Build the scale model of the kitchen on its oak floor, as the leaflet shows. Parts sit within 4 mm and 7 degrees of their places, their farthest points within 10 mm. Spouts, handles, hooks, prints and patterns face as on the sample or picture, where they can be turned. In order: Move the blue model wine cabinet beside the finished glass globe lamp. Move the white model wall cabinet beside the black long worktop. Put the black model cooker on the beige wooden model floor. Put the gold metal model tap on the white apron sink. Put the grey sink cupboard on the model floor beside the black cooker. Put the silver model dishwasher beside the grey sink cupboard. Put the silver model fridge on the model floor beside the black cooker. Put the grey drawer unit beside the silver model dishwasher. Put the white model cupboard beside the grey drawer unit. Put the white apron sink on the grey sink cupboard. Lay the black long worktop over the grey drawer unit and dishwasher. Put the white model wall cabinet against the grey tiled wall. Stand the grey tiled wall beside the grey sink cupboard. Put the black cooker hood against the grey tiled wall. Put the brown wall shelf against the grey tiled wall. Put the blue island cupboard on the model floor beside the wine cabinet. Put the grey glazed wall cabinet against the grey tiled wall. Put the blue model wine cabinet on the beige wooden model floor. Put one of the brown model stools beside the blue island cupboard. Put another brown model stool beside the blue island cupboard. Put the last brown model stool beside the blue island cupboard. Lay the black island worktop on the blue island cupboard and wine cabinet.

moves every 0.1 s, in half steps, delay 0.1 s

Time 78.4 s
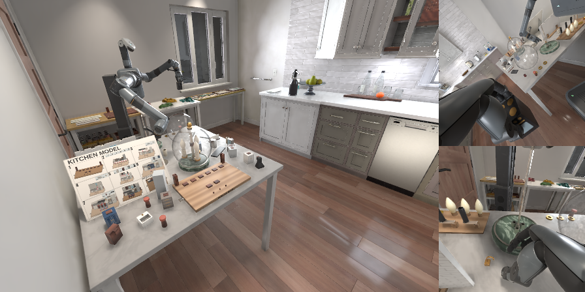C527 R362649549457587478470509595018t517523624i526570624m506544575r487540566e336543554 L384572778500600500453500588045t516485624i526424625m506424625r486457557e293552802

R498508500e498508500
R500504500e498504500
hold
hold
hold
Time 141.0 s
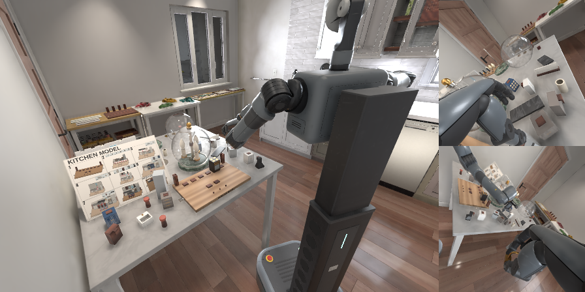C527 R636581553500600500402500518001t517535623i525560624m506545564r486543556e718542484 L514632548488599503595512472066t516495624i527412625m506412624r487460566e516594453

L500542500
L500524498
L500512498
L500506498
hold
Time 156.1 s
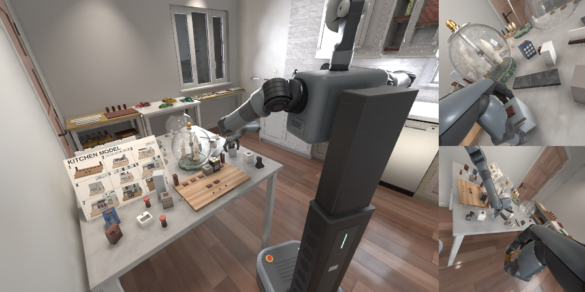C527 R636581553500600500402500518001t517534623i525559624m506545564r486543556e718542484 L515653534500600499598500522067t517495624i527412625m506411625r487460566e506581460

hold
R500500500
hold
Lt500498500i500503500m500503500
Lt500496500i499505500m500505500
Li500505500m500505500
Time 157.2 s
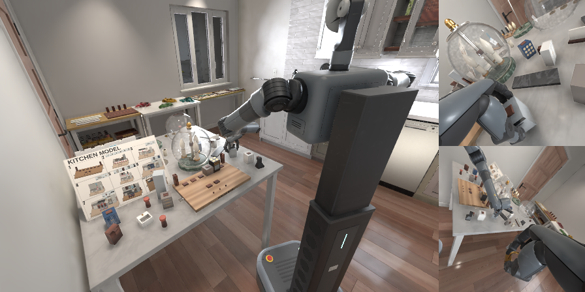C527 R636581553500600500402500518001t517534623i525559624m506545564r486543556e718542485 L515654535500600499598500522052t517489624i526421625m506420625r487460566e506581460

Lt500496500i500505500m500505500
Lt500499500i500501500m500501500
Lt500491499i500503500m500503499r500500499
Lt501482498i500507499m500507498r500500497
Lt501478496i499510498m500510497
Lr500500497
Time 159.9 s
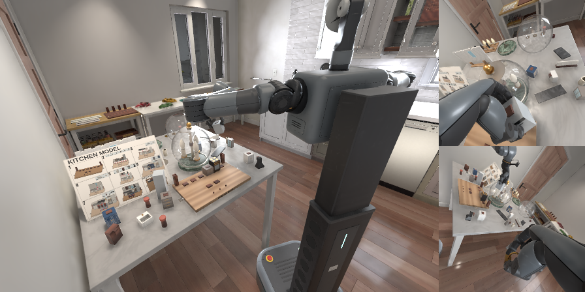C527 R636581553500600500402500518001t517535624i525560624m506545564r486543556e718542485 L491597508532595505592471475044t517486624i526425625m506425625r487458557e477542410

L473500458503524512500e512500437
Re500496500 L469504456503524512500e516542433
L461510448503524512500e522552429
L458516442503524514500t503478496r500499499e529548422
L458524441501526516500
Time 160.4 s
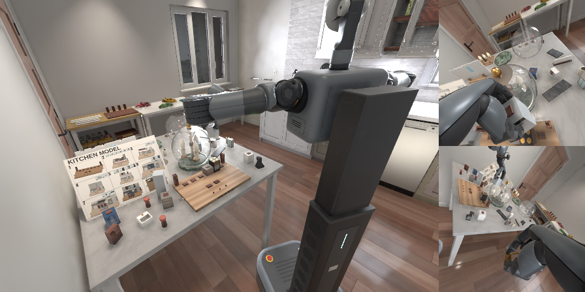C527 R636581553500600500402500518001t517535624i525560624m506545564r486543556e718542484 L482597496522597501586481453044t517486624i526425625m506425625r487458557e481542392

R500498500 L458530441501526518500
L458544441501526518500
L458556442499526516500
L460570444499524514500e537508450
L465584450501522512500e532508462
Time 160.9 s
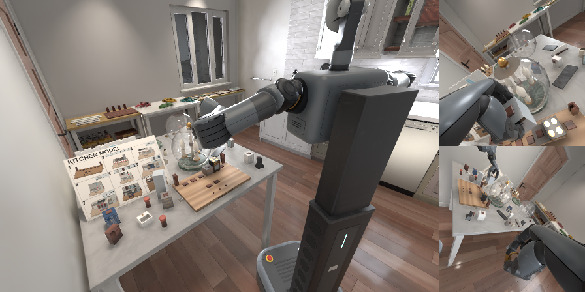C527 R636581553500600500402500518001t517535624i525560624m506545564r486543556e718542485 L470608479507600499574494433044t517486624i526425625m506425625r486457556e492551372

L471596460501516510500
R502500500 L480598471501510508500
L489592485500506504500
L496582494
L498562498
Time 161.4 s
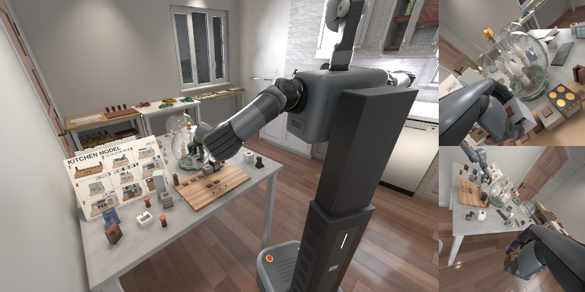C527 R636581553500600500402500518001t517535624i525560624m506545564r486543556e718542484 L463633470499600499564499423044t517486624i526425625m506425625r486457556e498558367

L500542500500500500500
L500528498
L500514500
R500500500 L500508498
hold
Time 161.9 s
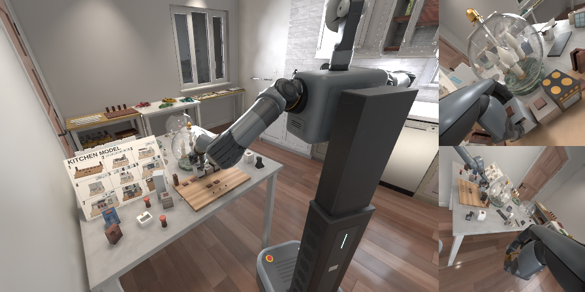C527 R636581553500600500402500518001t517535624i525560624m506545564r486543556e718542484 L463644470499600498563499423044t518486624i526425625m506425625r486457556e500566369

L500500500
hold
hold
L506502500
L510504501502502500500
L508502503
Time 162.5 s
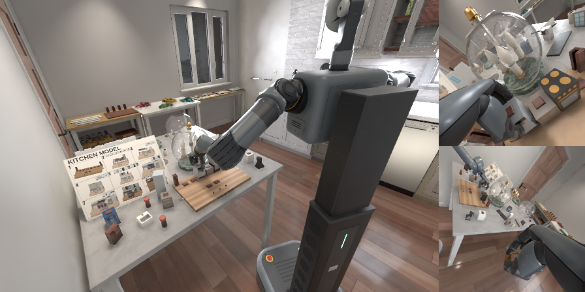C527 R636581553500600500402500518001t517535624i525560624m506545564r486543556e718542485 L464645469499600499563499423044t518486624i526425625m506425625r486457556e500566369

L506502502
L504504500500502500500
L500506500
L500512500
L500518500e500508504
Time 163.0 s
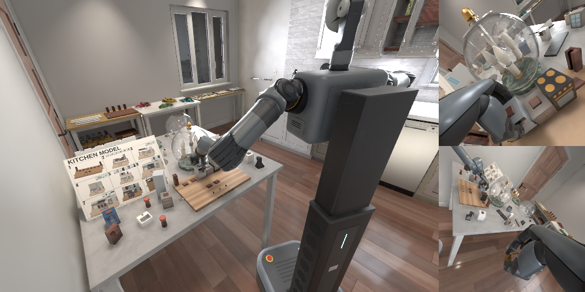C527 R636581553500600500402500518001t517535624i525560624m506545564r486543556e718542485 L465647470499600499562500422044t518486624i526425625m506425625r486457556e501567369

L500516500e500506504
L500510500e502506502
L500506498e502504500
L500506498e500502500
hold
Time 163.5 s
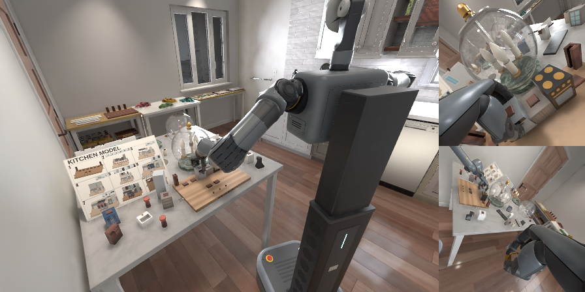C527 R636581553500600500402500518001t517535624i525560624m506545564r486543556e718542485 L465650470499600500562500421044t518486624i526425625m506425625r486457556e501569370

hold
R498500500 Lt501483498i499509499m500508498
Lt500494500i500503500m500503500
Lt500501500i500499500m500499500
Lt500501500i500499500m500499500
Lt500501500i500498500m500498500
Lt500502500i500498500m500498500
Lt500505500i501493500m500493500r500501502
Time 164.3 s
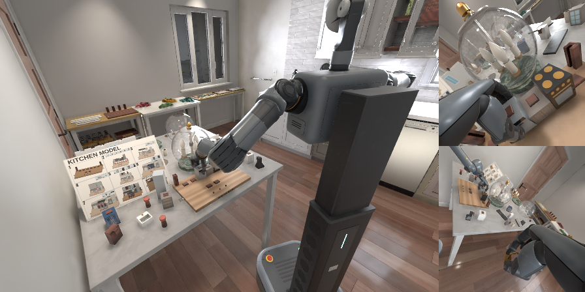C527 R636581553500600500402500518001t517535624i525560624m506545564r486543556e718542485 L465650470499600499562500422049t517488624i526423625m506423625r486457556e501569370

Lt500509500i501489500m500489500r500502505
L500500500t500506500r500503506
Lt500502500r500502507
L500496500r500501505
L502472500r500500504
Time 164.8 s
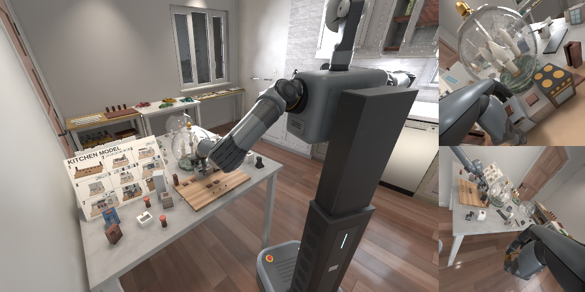C527 R636581553500600500402500518001t517535624i525560624m506545564r486543556e718542485 L465650470499600499562500422067t517496624i527412625m506412625r487460563e501569370

L502446500
L504426500500500502500
L500412502
L486404505500496500500
Rt502508498i499494499 L468404506500488498500e482446499
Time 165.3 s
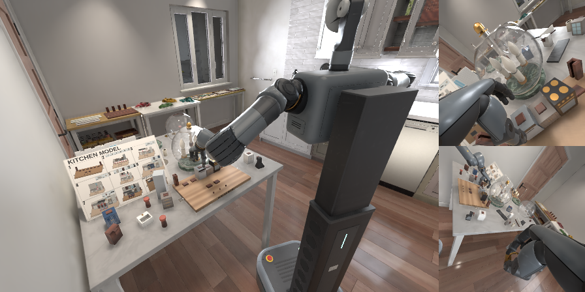C527 R636581553500600500402500518001t517535624i525560624m506545564r486543556e718542485 L465637470498600500562501422067t517495624i527411625m506412625r487460566e499560367

L442420508500478500500e479462511
L420440507500470500500
L412458500502464500500
L413472487502462500500
L420482477500462500500e487504519
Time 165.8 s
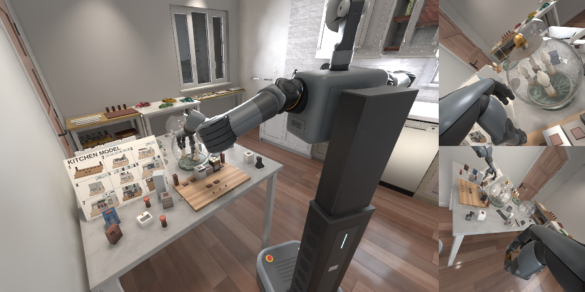C527 R636581553500600500402500518001t517535624i525560625m506545564r486543556e718542484 L448615471499600500578501438067t517495624i527411625m506412625r487460566e494552370

L428488472500462500500e489498515
L436492464500462500500
R500500500 L443496455500464500500
L449500447500464500500
L454502441500462502500
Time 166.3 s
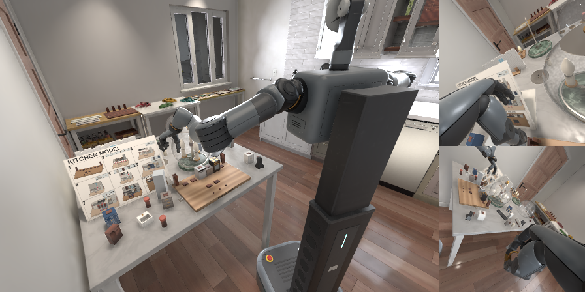C527 R636581553500600500402500518001t517535624i525560625m506545564r486543556e718542484 L429612462500600500595500469067t517495624i527411625m506412625r487460566e492554373

L462504432500462502500e509506489
L467506426500462500500e513504483
L475512419500464500500e519508479
L483516419500468500500e523510477
L492520432500474500500
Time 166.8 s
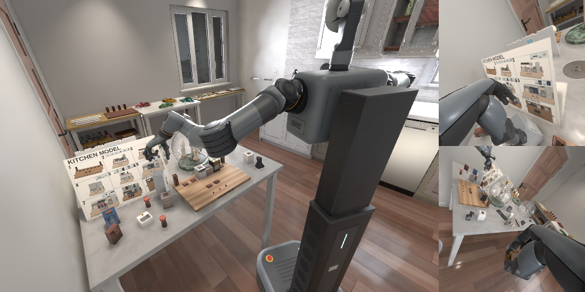C527 R636581553500600500402500518001t517535624i525560625m506545564r486543556e718542485 L419614443499600500600501505067t517495624i527411625m506412625r487460566e496556369

L497520450498482500500
L498516474498490500500
L499514490
L500508498
L500504500
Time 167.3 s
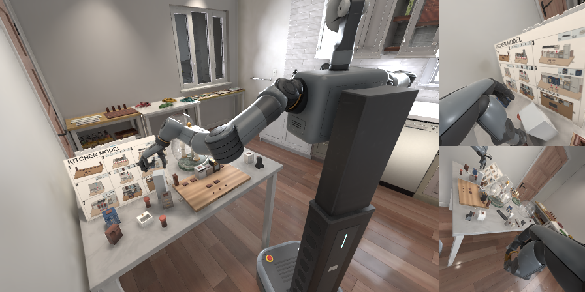C527 R636581553500600500402500518001t517535624i525560625m506545564r486543556e718542485 L417619431499600500598501520067t517495624i527411625m506412625r487460566e499559366

hold
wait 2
L500500500
hold
Rt502506498i499492497 L498504506
L497514520500502498500
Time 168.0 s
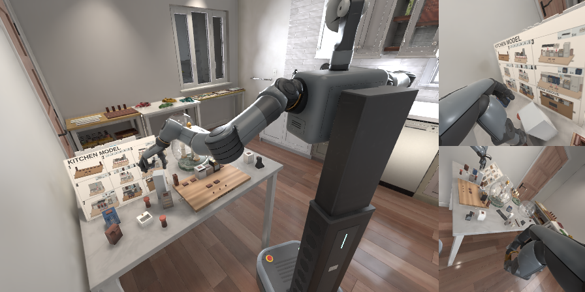C527 R636581553500600500402500518001t517535624i525560625m506545564r486543556e718542485 L417619431499600500598501519067t517495624i527411625m506412625r487460566e499559366

L496528526
L495544520502502500500
L499552512e495512512
L500550504e497512510
L500540498500500500500
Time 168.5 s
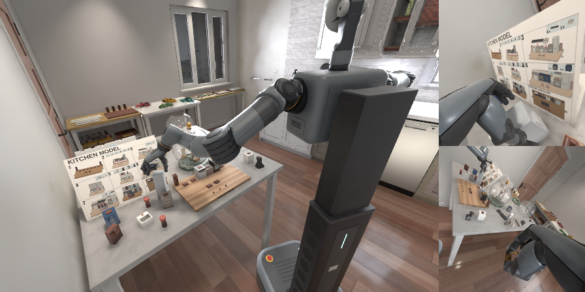C527 R636581553500600500402500518001t518534624i525559624m506545564r486543556e718542485 L417628436500600500598500518067t517495624i527411625m506412625r487460566e497562370

L500530498
L500520500
L500510500
L500504500
hold
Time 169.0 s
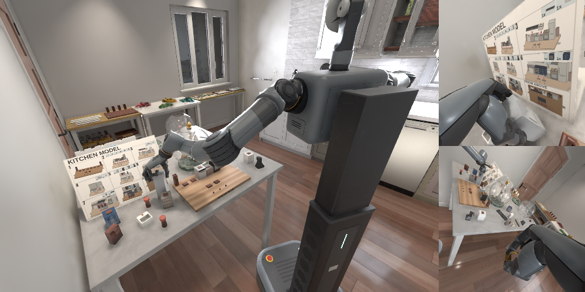C527 R636581553500600500402500518001t518534624i525559624m506545564r486543556e718542485 L417636436500600500598500518067t517495624i527411625m506412625r487460566e497565372

hold
Lt500498500i500502500m500503500
Lt500496500i500504500m500505500
Lm500505500
Lt500496500i500504500m500505500
Lt500496500i500504500m500505500
